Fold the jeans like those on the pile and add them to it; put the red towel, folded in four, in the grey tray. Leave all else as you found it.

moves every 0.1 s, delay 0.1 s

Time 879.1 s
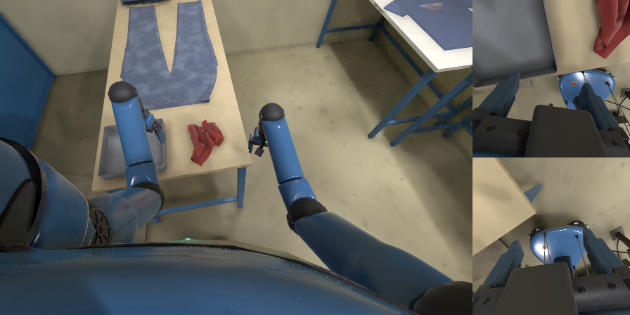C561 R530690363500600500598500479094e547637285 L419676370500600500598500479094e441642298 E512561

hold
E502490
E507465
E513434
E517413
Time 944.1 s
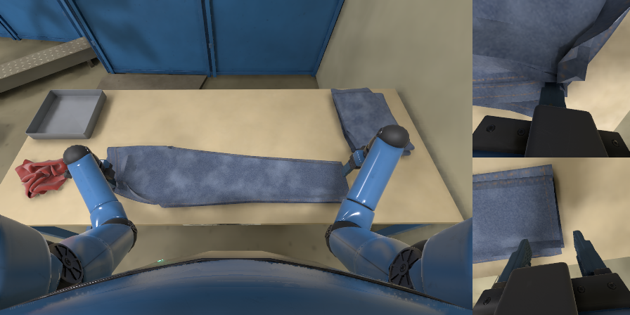C560 R612684342500600500600500500066e572645276 L375707339500600500501500400000e425643277 E500560

L491501501
L489500501
L488500501
L488501502
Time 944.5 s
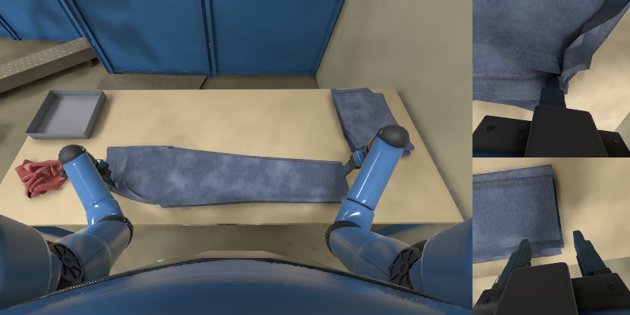C560 R612684342500600500600500500066e572645276 L371707340501600500501500400000e422642279 E500560

L488501502
L488501502500501501500
L488501501
L489501501
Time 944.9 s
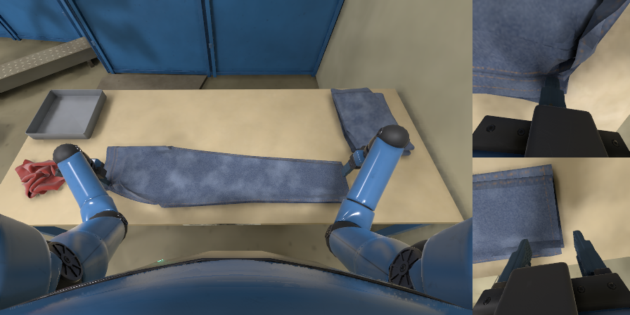C560 R612684342500600500600500500066e572645276 L367707340500600500500500400000e420640281 E500560

R499499500 L490501501
L492501501
L493501501
hold
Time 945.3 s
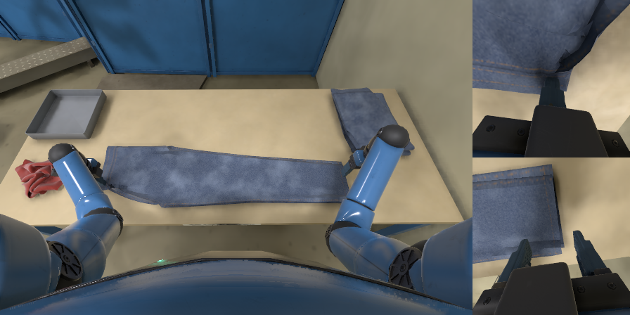C560 R612684342500600500600500500066e572645276 L363707341500600500500500400000e417638283 E500560

hold
hold
R499506500 L500492501
R499513501 L500484501500499500500
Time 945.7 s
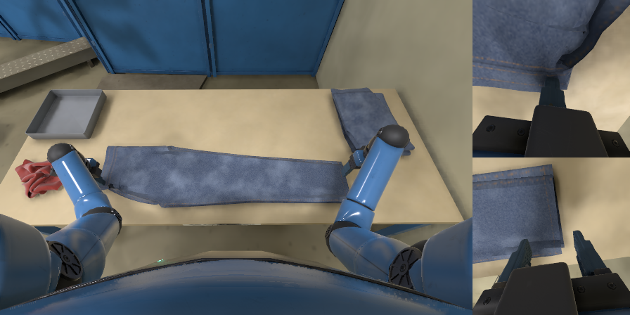C560 R612685342500600500600500500066e572645275 L363706341500600500500500400000e417638283 E500560

R499516501 L499480502500497501500
R499515501 L500480502500495501514
R499512501 L500482503500490500508
R499509500 L500485504500486499512
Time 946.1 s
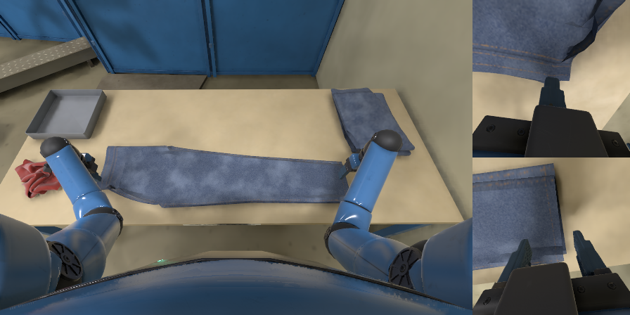C560 R612691342499600500600501500066e572646275 L363697342499600500509500400006e417638283 E500560

R499508500 L500487505500484500500
R499507501500500501500 L500489504500484500503
R499506501 L500489504500484500500
R500506500500500501497 L500489504500483500505
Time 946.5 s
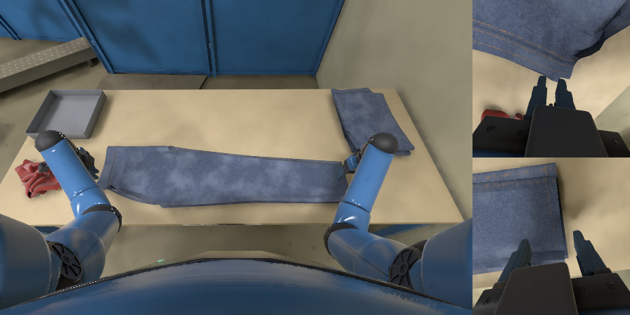C560 R612694342499600500600501500066e572646274 L363693344499600500530500404017e417638284 E500560

R499507500 L500490505500483500500
R499506500500500501500 L500491505500484499506
R499505500 L500492505500484499500
R500505500 L500492505500484500505
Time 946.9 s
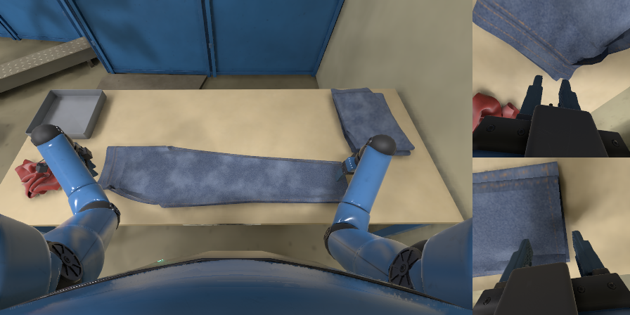C560 R611697342497600499600503500063e572646274 L363689346500600500553500415028e416636286 E500560

R500504500500500501500 L500492505500484500500
R500504500 L499493506500484500505
R500504500 L500494506500484500500
R499504500500500501500 L500494506500484500505
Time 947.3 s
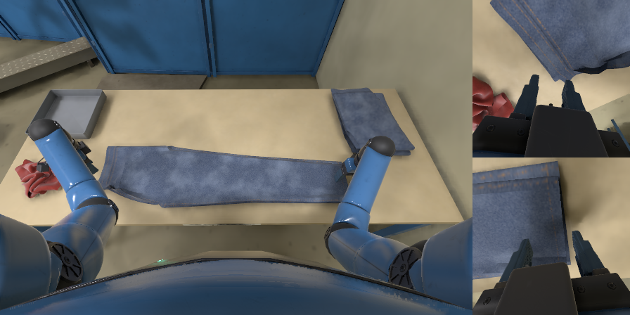C560 R611699342496600499600504500063e572646275 L363685348500600500572500431038e415635288 E500560

R499503500 L500495506500484500500
R500502500501500501500 L500495507500484500506
R500502500 L500495507500484500500
R500502500500500501497 L500496507500484500505
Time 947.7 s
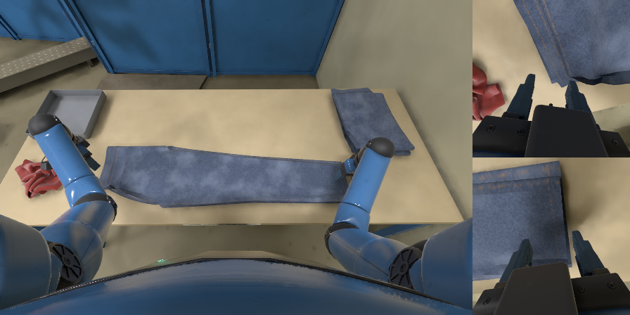C560 R611701342495600500600505500063e572646274 L363683351500600500587500451049e414633290 E500560

R500502500500500501497 L500497507500483500500
L499497507500483500505
R499501499500500501500 L499497508500484500500
L500499508500484500504
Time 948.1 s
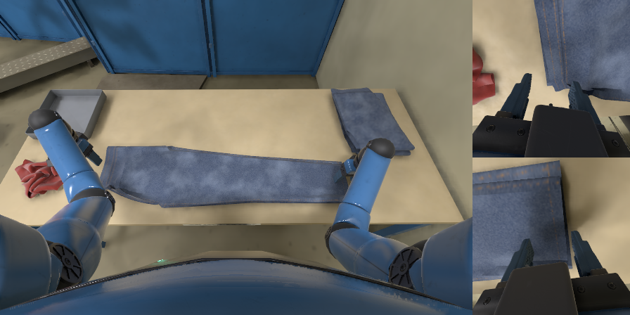C560 R611701342493600500600507500060e572646275 L362682355500600499597500477059e412631293 E500560

L500499507500485500500
R500500500500500501500 L500499506500487500503
L500499506500490500500
R500500500 L500499504500493500500
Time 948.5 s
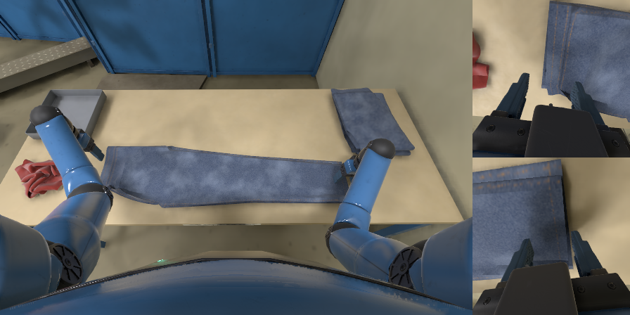C560 R611702342492600500600508500060e573646275 L362682358500600499600500496066e412629295 E500560

L500499502500496500500
hold
hold
R500500500
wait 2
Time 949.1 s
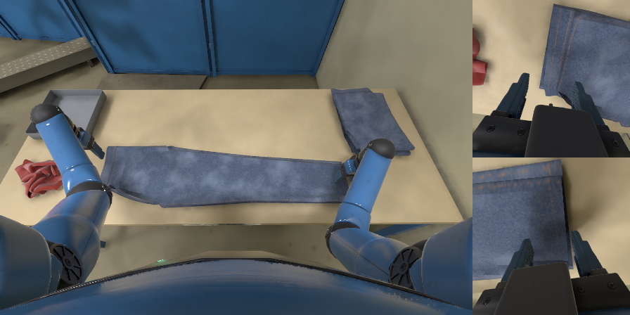C560 R611702342492600500600508500060e573646275 L362682358500600499600500501066e411628296 E500560

R500504500
R500507500
R500509500
R500508500
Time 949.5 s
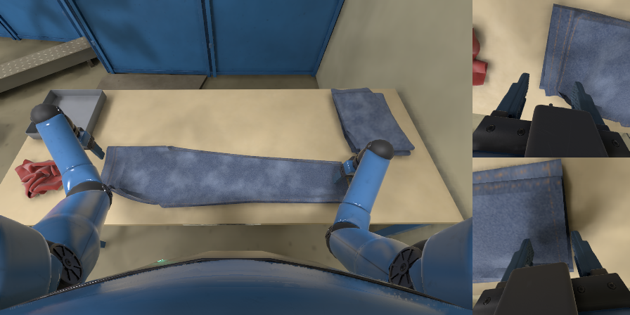C560 R611704343492600500600508500060e573646275 L362682358500600499600500501066e411628296 E500560

R500505500
hold
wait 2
R500500499
R500502499
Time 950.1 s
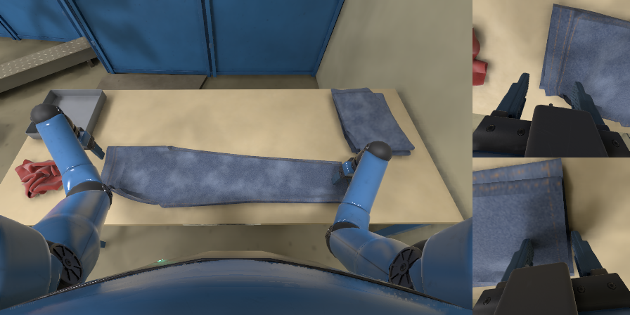C560 R611706343492600500600508500060e573646275 L362682358500600499600500501066e411628296 E500560

R500503500
R500503500
R500502500
R499502500
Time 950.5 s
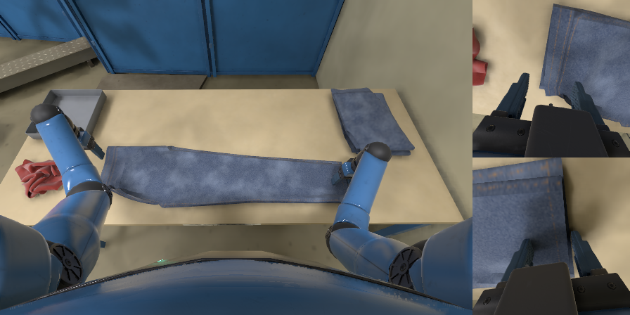C560 R610707343492600500600508500060e573646275 L362682358500600499600500501066e411628296 E500560

R499503500
R500503500
hold
hold
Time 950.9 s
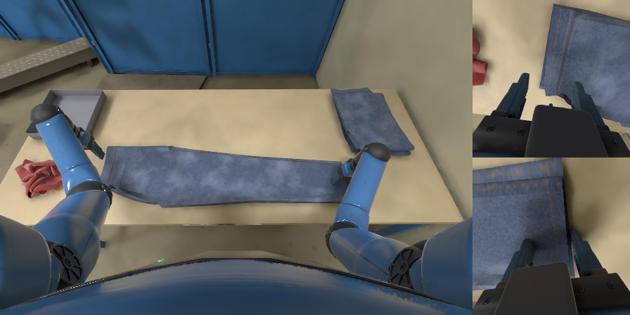C560 R611708343493600500600507500060e573646275 L363682359500600499600500501066e412628296 E500560

hold
hold
hold
R499501500500500500490
R498502500500500500490
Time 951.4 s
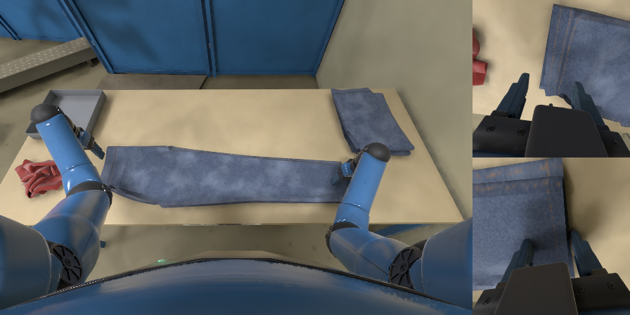C560 R610708343492600500600508500060e573646275 L362682358500600499600500501066e411628296 E500560

R497502500500500500490
R496502499
R496502499
R496502500500500500490
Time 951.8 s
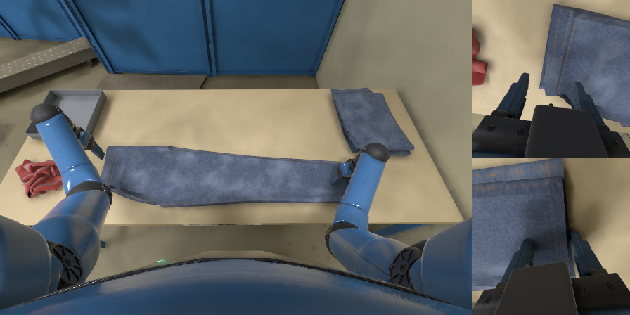C560 R609708343492600500600508500057e572646275 L362682359500600499600500501066e411628296 E500560

R497502500500500500490
R498503500500500500490
R498503499499500500490
R498503499
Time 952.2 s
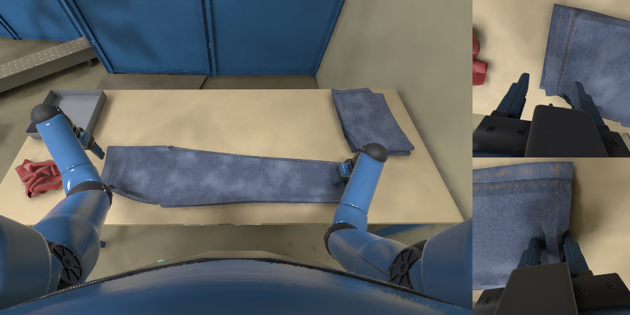C560 R608708343492600500600508500038e572646275 L363682359500600499600500501066e412628296 E500560

R499503500500500499490
R498503500500500499490
R497503499500500500493
R496503499
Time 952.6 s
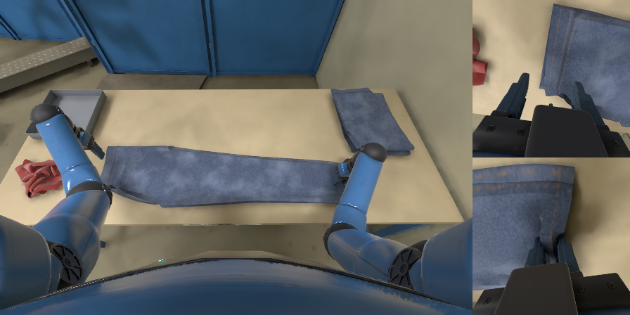C560 R607708343492600500600508500022e571646274 L363682359500600499600500501066e412628296 E500560

R496503499500500500493
R496503499
R496503499499500500493
R496503499499500500493
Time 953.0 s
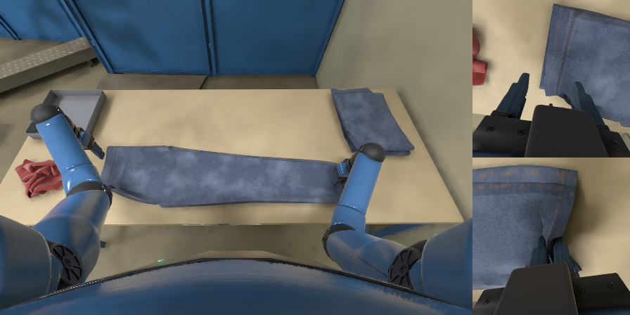C560 R606708343492600501600508500013e571646274 L363682359500600499600500501066e412628296 E500560

R496505500500500500495 L500500501
R496504500500500501495
R498503500500500501495
R499502500
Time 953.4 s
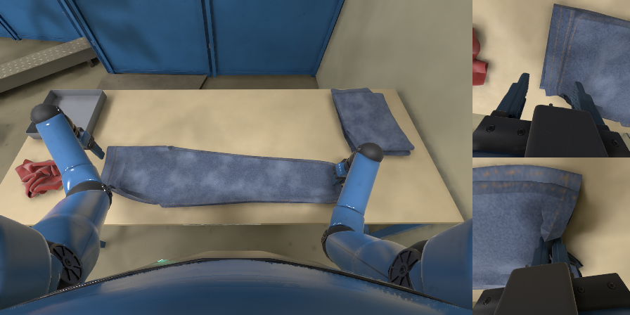C560 R605707343492600500600508500009e570647273 L362682359500600499600500501066e411628296 E500560

R499502500
R499503500
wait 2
R496497500500499499500
R493491500501499498500
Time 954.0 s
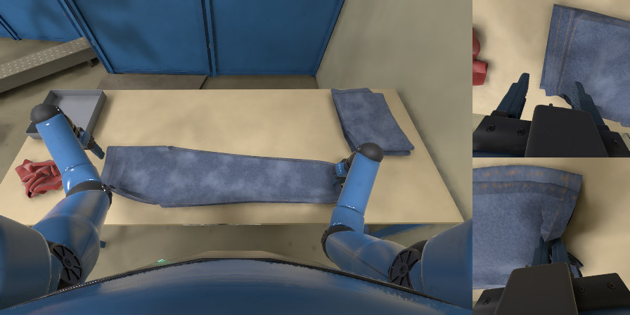C560 R604707342492600500600508500009e570647273 L362682359500600499600500501066e411628296 E500560

R490485500502500496500
R487479500503500496500
R484476500504500496500
R482475500504500496500
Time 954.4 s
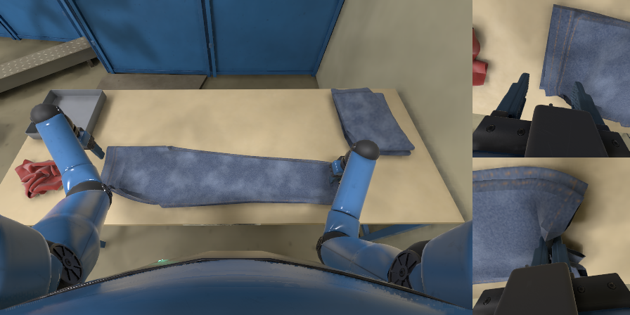C560 R598699342499600505600501501009e565648268 L362682359500600499600500501066e411628296 E500560

R480475500505500497500
R479476500505500498500
R478477500506499498500
R477477500506499498500
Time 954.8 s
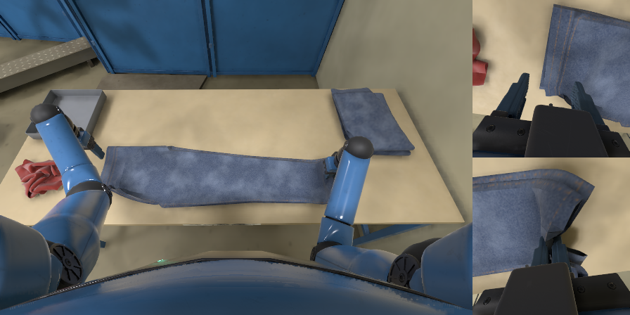C560 R590689342503599511600497500009e562650264 L362682359500600499600500501066e411628296 E500560

R476478499506500498500
R476480500506500499500
R475482500506500499500
R474482500505500498500
